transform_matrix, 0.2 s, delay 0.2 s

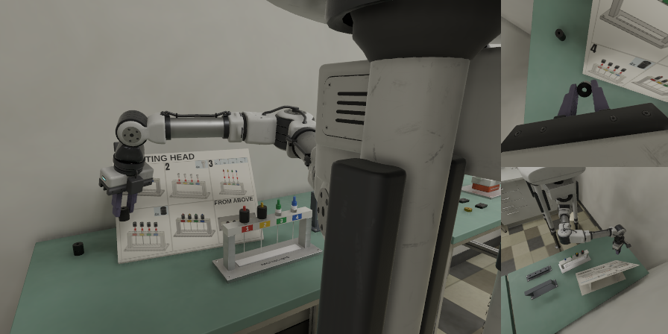R 784 207 162, 34 11 -93, 31 -95 0, 25. Base. Camera 11 322 449, 82 -52 -24, -54 -84 1
matrix: 0.887 0.313 0.339 0.784 0.293 -0.950 0.111 0.207 0.356 0.001 -0.934 0.162; gripper: 0.025
base: 0.000 0.000 0.000

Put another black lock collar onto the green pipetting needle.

matrix: 0.923 0.176 0.341 0.746 0.166 -0.984 0.059 0.108 0.346 0.002 -0.938 0.196; gripper: 0.017
